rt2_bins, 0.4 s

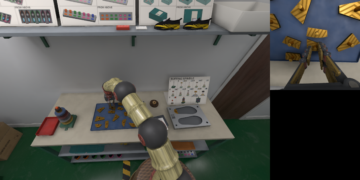R 751 197 42, -1 0 -100, 17 98 0, 21. Base. Camera 59 170 949, 67 -21 -72, -30 -95 0

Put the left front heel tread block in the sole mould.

0 128 128 127 128 128 128 242 128 128 128
